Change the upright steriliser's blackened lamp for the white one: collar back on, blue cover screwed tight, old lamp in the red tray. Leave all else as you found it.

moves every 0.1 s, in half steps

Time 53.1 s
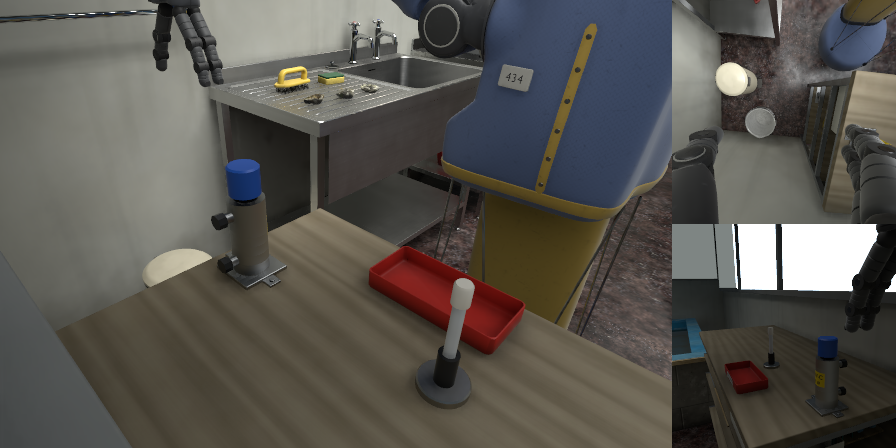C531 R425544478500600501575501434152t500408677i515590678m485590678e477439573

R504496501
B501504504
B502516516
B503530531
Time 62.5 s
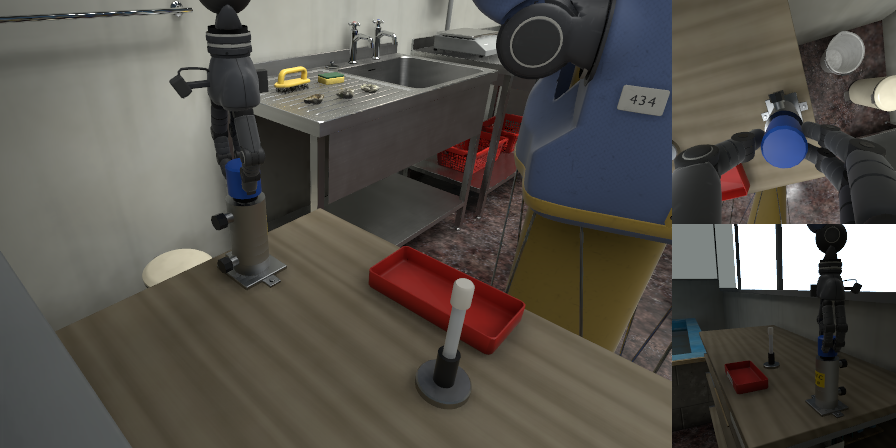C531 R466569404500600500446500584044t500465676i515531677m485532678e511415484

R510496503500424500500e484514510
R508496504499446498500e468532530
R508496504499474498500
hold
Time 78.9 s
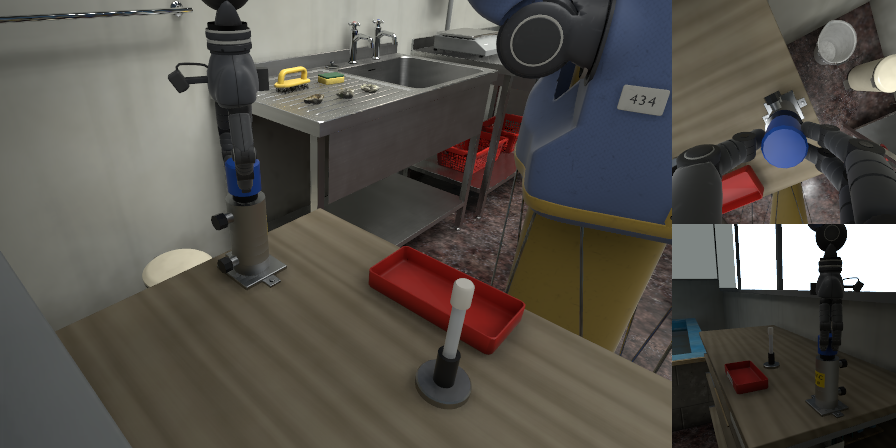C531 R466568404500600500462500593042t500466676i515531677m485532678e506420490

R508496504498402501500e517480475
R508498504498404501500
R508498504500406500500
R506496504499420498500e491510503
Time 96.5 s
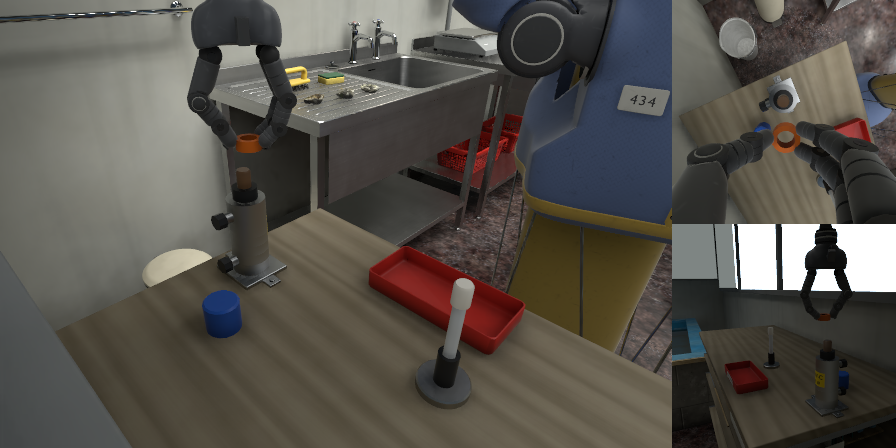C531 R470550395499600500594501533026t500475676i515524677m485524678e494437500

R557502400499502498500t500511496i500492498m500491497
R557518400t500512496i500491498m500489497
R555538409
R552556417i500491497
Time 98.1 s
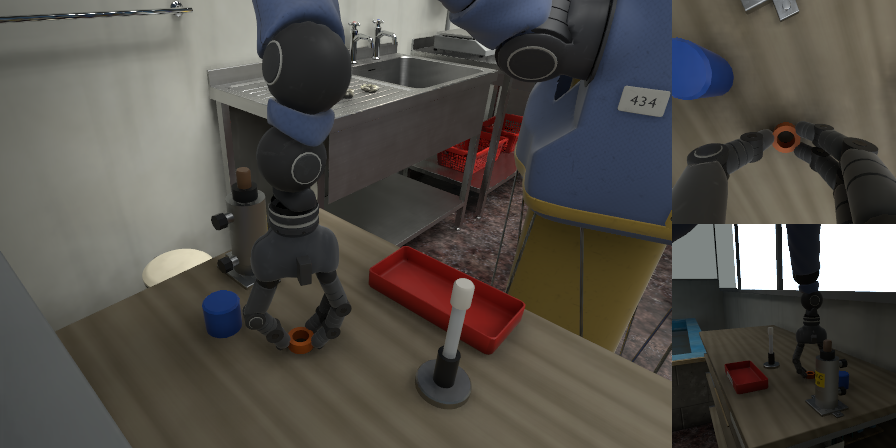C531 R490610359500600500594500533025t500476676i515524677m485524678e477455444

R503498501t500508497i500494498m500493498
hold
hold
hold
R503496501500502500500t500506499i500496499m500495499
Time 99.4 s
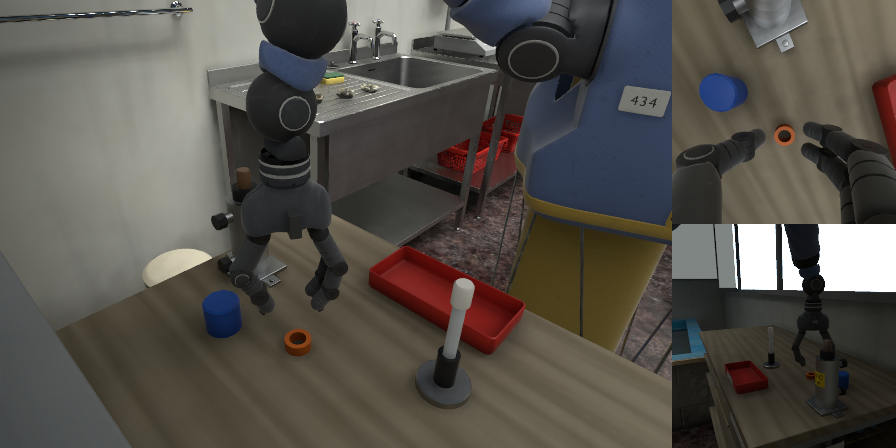C531 R487595365500600499595500531049t500464677i515535678m485535678e479449456

R467412564
R466416567503498501500t500499500
R464418567503498501500
R463418570
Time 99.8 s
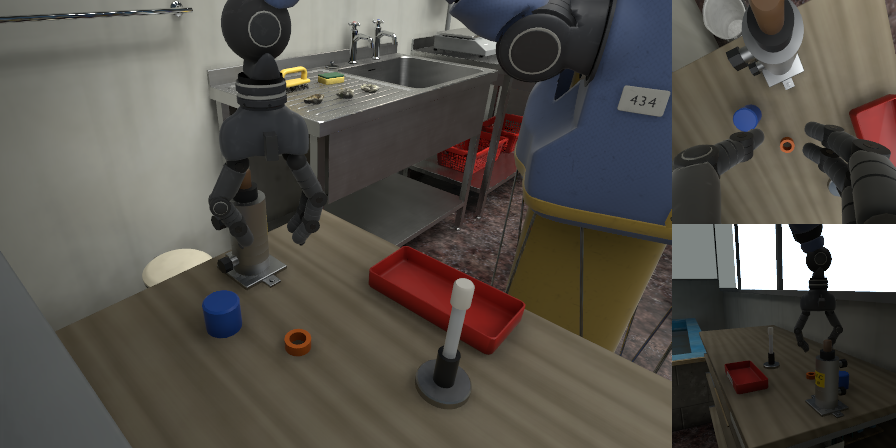C531 R479577379500600499595500532051t500462677i515536678m485536678e482445478

R463416572
R463416572
R461420572503498501500
R459438578
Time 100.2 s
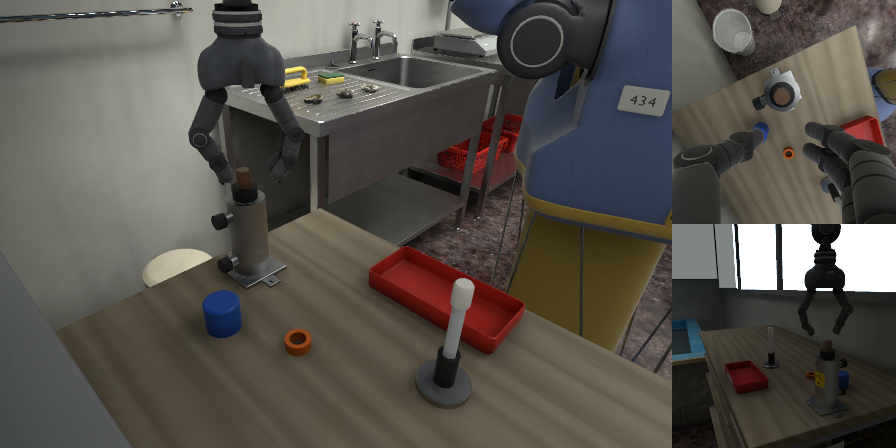C531 R470560395500600498595500532051t500462677i515536678m485536678e489442498

R459464578
R470514555
R486554526
R496556508503498501500
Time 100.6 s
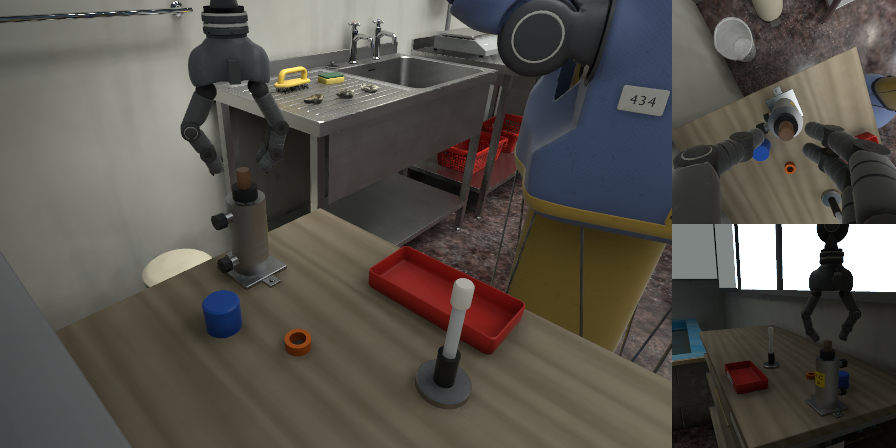C531 R465565404501600499595500533051t500462677i515536678m485536678e489446508

R501536504
R505512502
R505500502
hold
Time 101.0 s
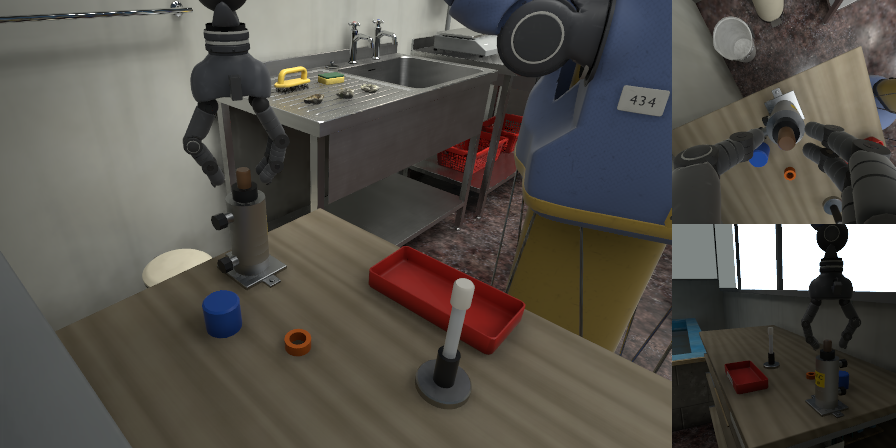C531 R465568405500600500594500533051t500462677i515536678m485536678e488448507

hold
hold
hold
Rt500504500i500496500m500495500
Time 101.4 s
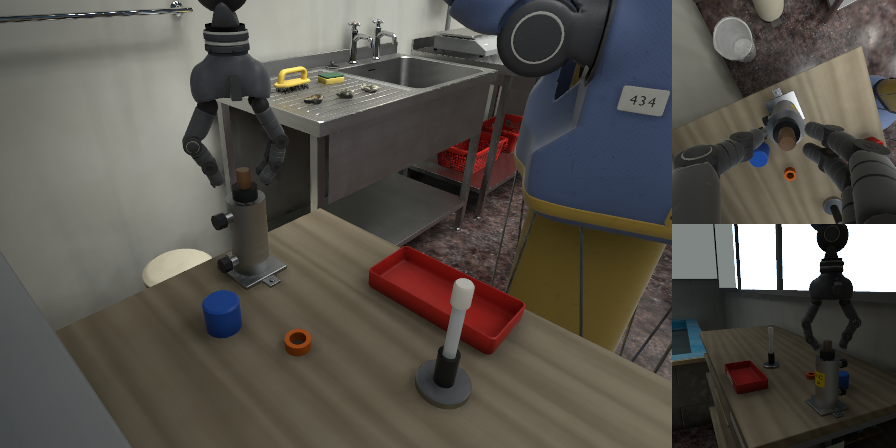C531 R465568405500600500594500533051t500462677i515536678m485536678e488448507

R504498501t500512500i500488500m500487500
Rt500512500m500487500
R504496501t500512500i500488500m500487500
R504496501t500512500i500488500m500488500
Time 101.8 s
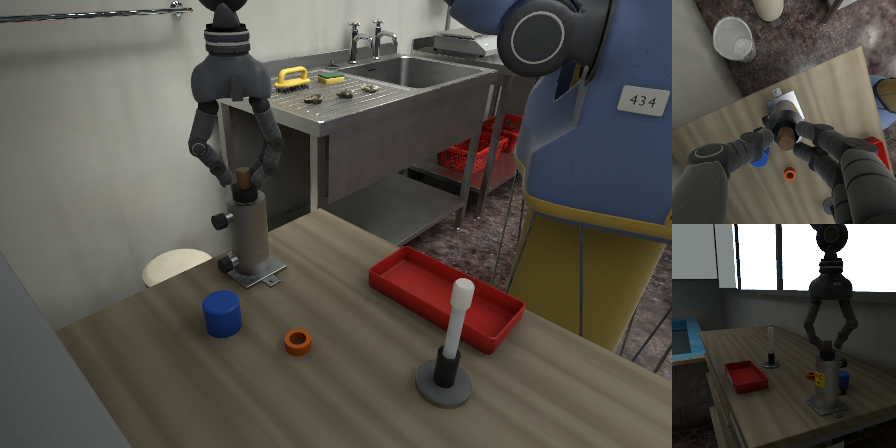C531 R465568405500600500594500533022t500477677i515523678m485521679e488448507

Rt500502499i500499500m500498499
Rt500505498i500496499m500495498
Rt500508497i500494498m500493497
Rt500510497i500492498m500491498
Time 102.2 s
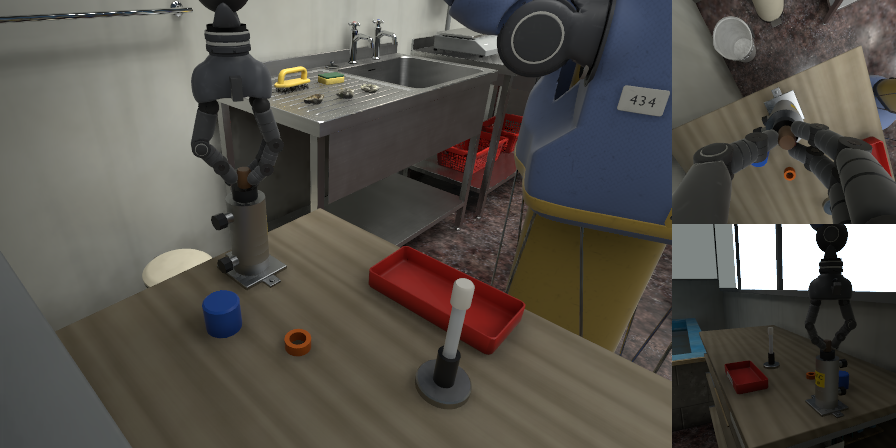C531 R465569405500600500594500533013t500482675i515518678m485516677e488448507

Rm500493498
hold
hold
R503474501
R503450501
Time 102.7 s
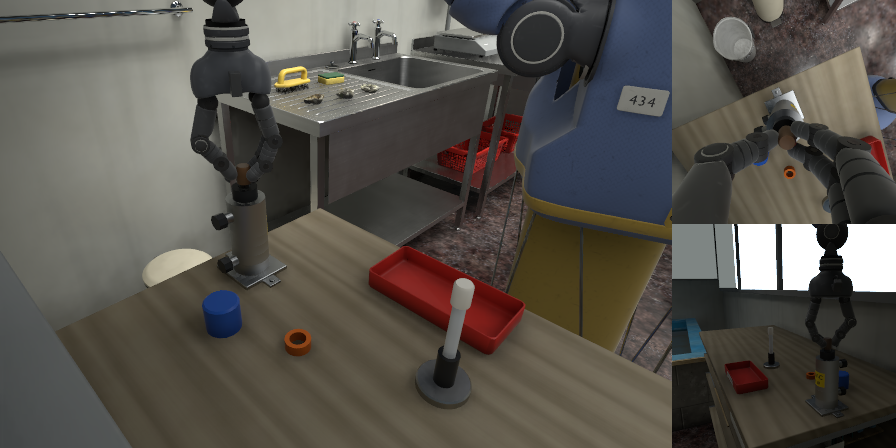C531 R465565405500600500594500533011t500483676i515518678m485516677e488447507

R503418501
R504398501
R503386501
R504384501
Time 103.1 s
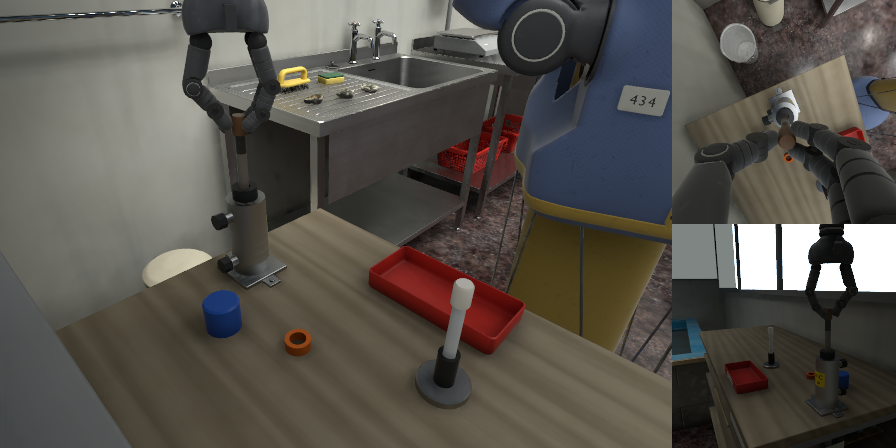C531 R465544405500600499594500533011t500483676i515518678m485516677e496437509

R510384499499498498500
R524390496495496498500
R554412490487492494500e530488538
R582438487480486490500
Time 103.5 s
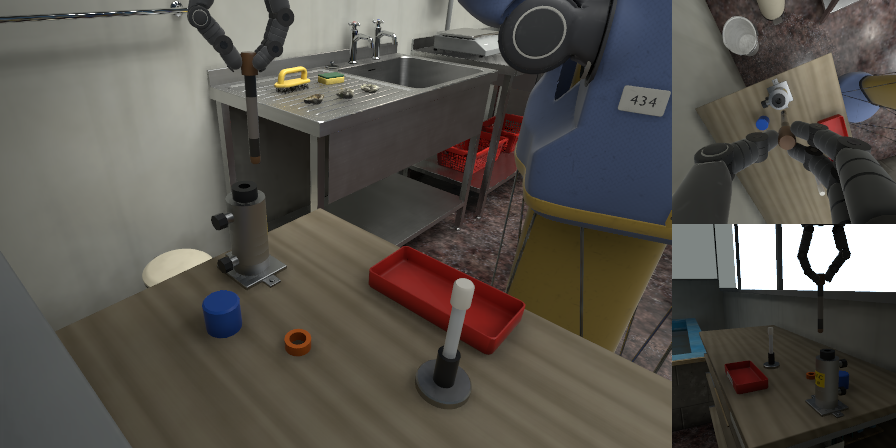C531 R473523403503600493593500537011t500483676i515518678m485516677e506429513

R600466484473482488500
R610490481470480487500
R613504478471480484500
R614508476473480482500
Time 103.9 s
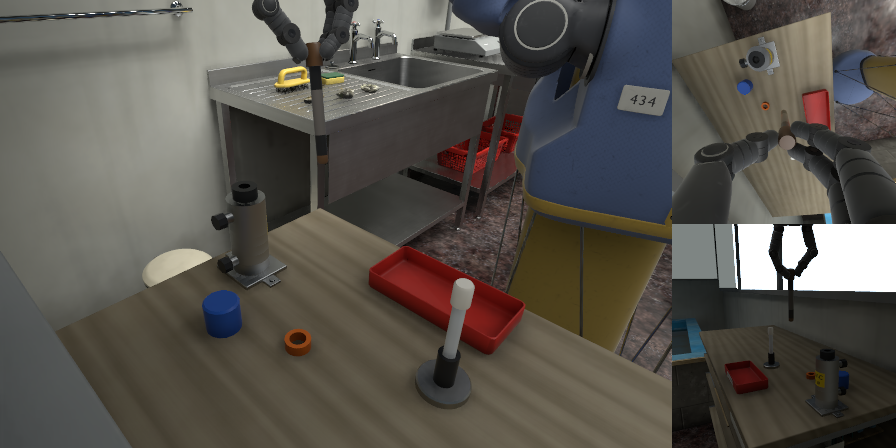C531 R493521399512596476587501549011t500483676i515518678m485516677e501445530

R614510476472478480500
R615510477471478478500
R615512477473478477500e441642525
R610518475475480477500e469600526
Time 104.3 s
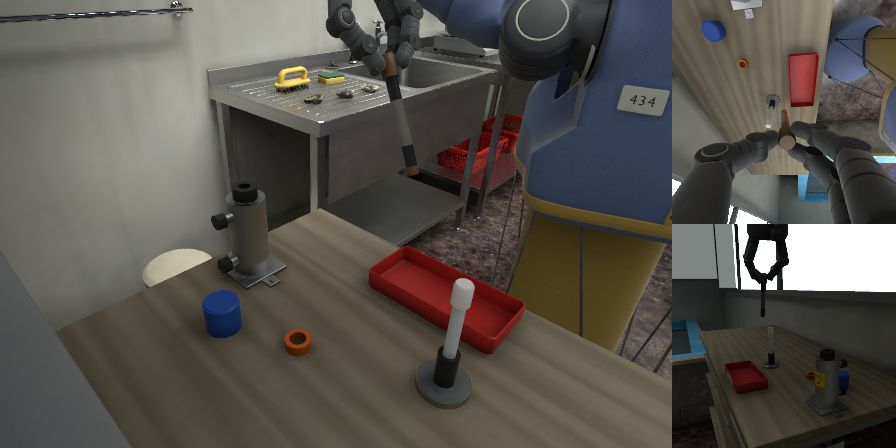C531 R520524392532585459578501563011t500483676i515518678m485516677e490471537

R603538475478482478500e491564530
R595558480480482479500e488570525
R577582484483486482500e484572516
R555592487487490487500e487556513
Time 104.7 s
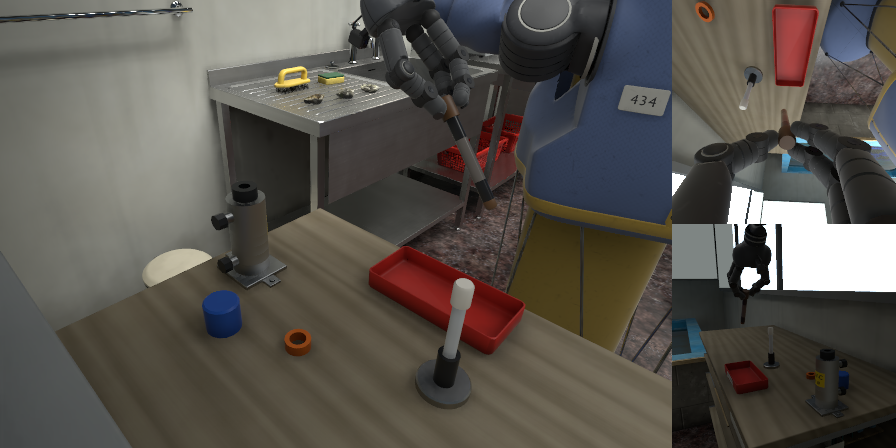C531 R538538388547575453570500571011t500483676i515518678m485516677e486485540

R532564493493494492500
R516528497
R508512499497500499500
R508510499
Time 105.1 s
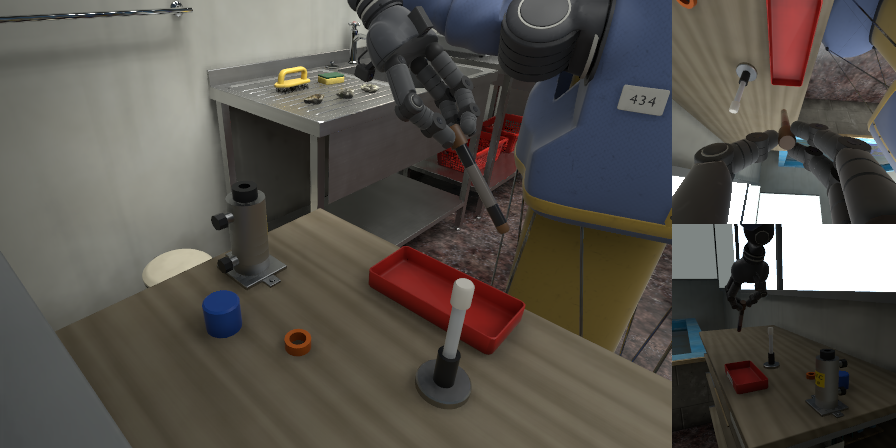C531 R541545387550572452569500572011t500483676i515518678m485516677e485489540

R506508500
R504510501
R504510501
R504508501
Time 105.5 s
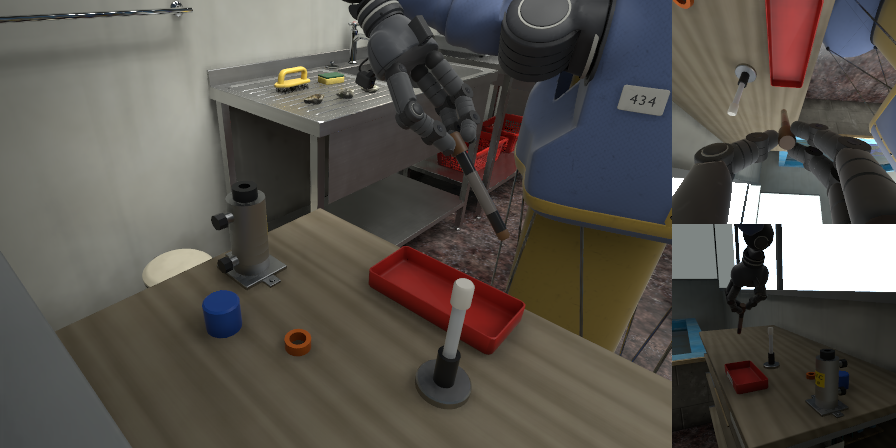C531 R541548387550572452569500572011t500483676i515518678m485516677e485489540

R506508500
R506510500
R504510501499500498500e522458514
R503508501e537422515
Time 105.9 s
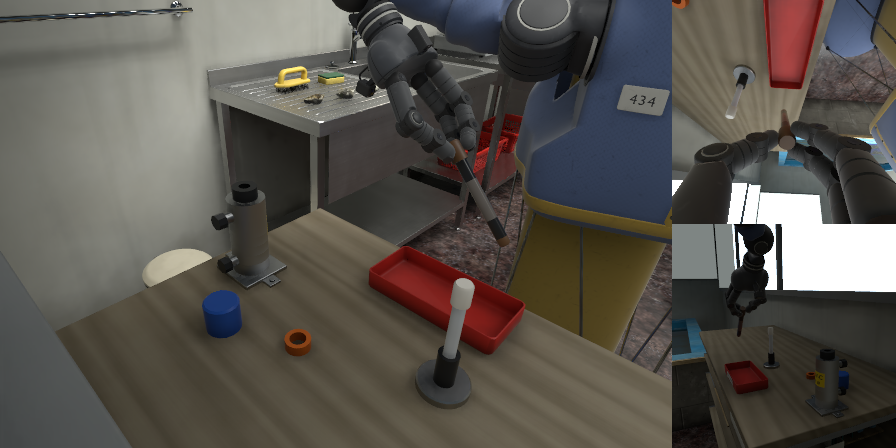C531 R541550387551571452569499572011t500483676i515518678m485516677e486487540

R504506501e541406507
R506508500e540408499
R504508499e544400491
R503510501499500498500e555380481
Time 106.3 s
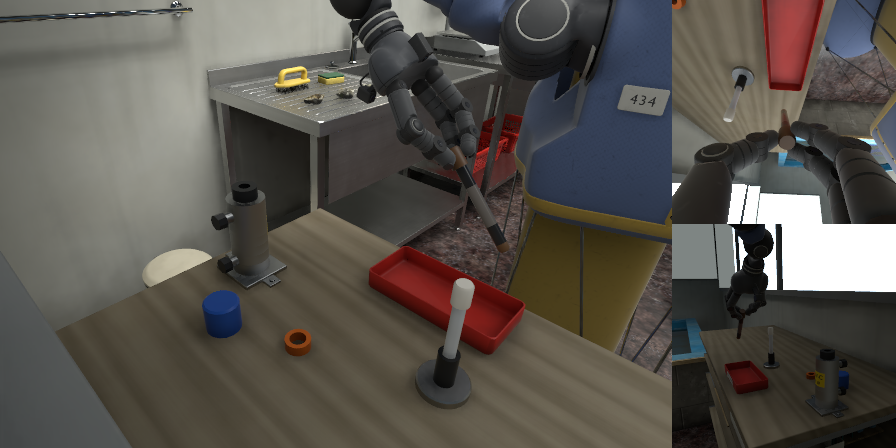C531 R542552387551572452569499572011t500483676i515518678m485516677e493467539

R501510502e564364465
R503510501497500499500e567360448
R504508499e566366429
R506504498497498499500e556390428
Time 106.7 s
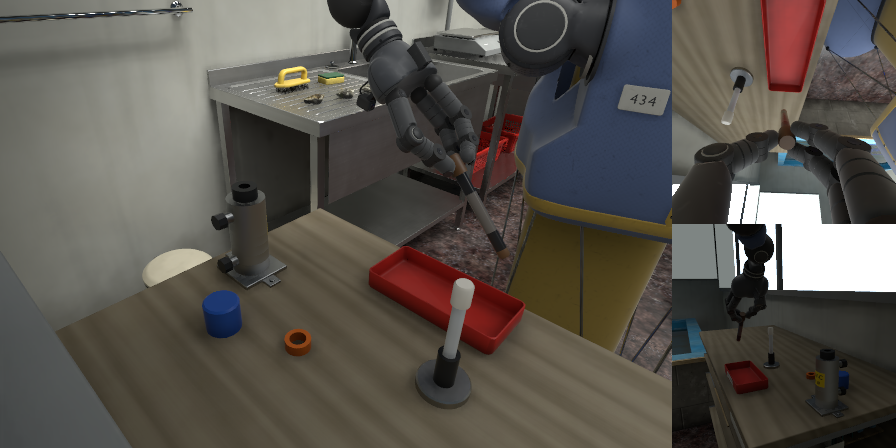C531 R542555387551571452569499573011t500483676i515518678m485516677e507436527

R504500499e528446459
hold
hold
hold
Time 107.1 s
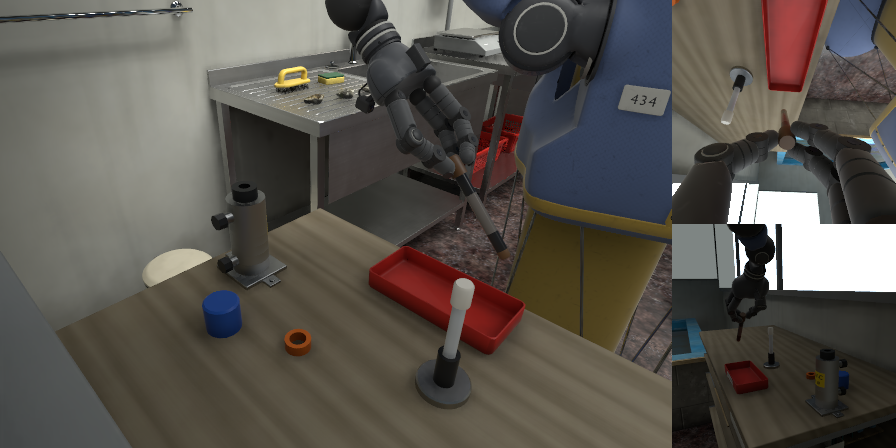C531 R542555387552571452568500573011t500483676i515518678m485516677e511429521

hold
hold
hold
R500516500e475530508
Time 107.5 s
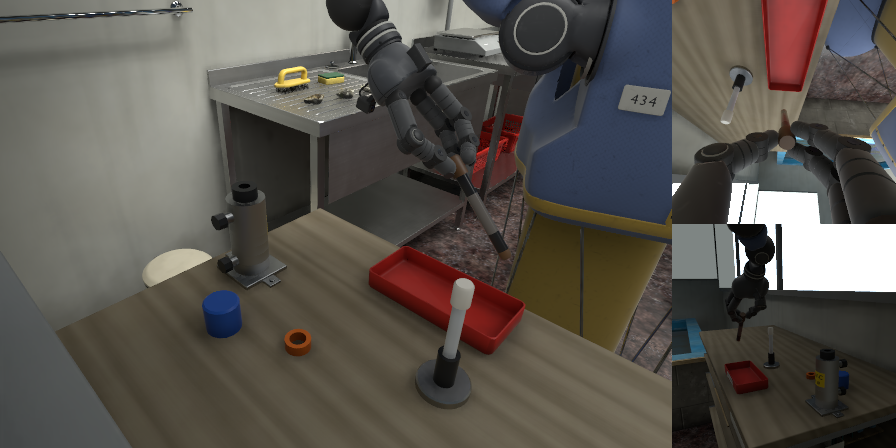C531 R542555387552571452568500573011t500483676i515518678m485516677e511429521

R497534499e451556512
R495544498e450554502
R494546496501502502500t500506498m500495498e459536486
R498548494i500495498e463526479
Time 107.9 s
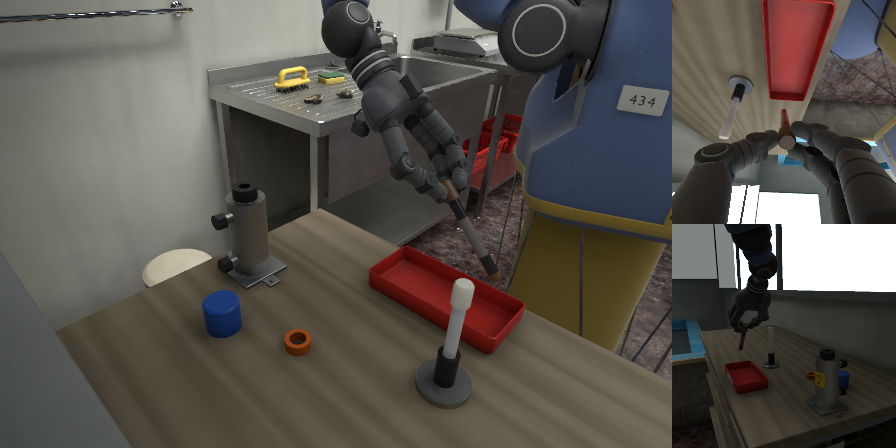C531 R540566386552571452568500573011t500483676i515518678m485516677e501439520

R499548496e465528478
R500548500e466530480
R503548501e466532482
R505548502e466532482
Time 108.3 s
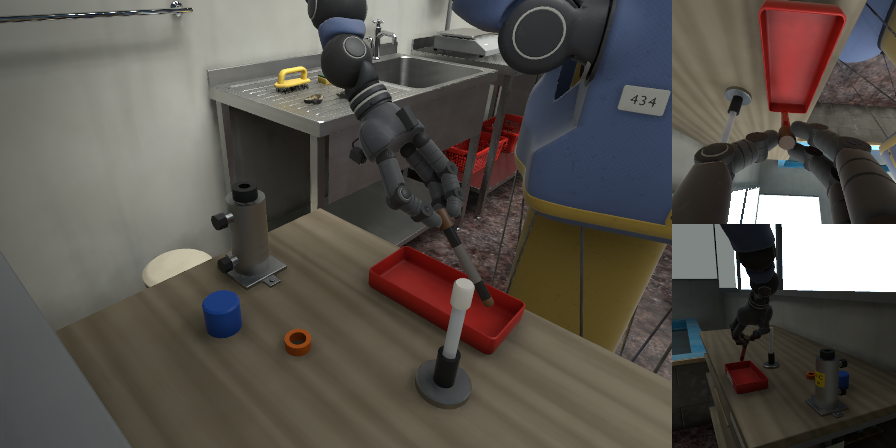C531 R540577385552571452569499573011t500483676i515517677m485516677e493445515

R506548504e469534485
R503546508e473532488
R499546511e474532492
R490542514e482526496
